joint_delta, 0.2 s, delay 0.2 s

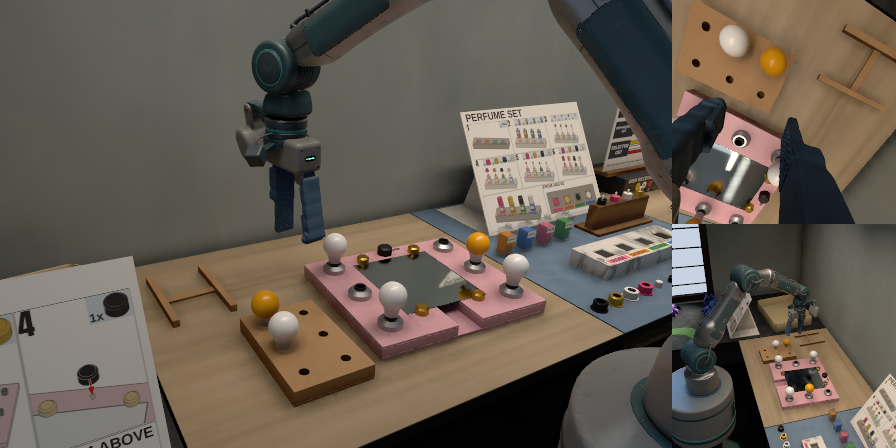R joints -29 36 86 0 57 103, 566 298 167, 0 0 -100, 96 27 0, 62. Torso joints 114. Base. Camera -196 572 514, 83 -40 -39, -42 -91 4

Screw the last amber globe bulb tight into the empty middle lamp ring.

R431513492501496245500 B500500500
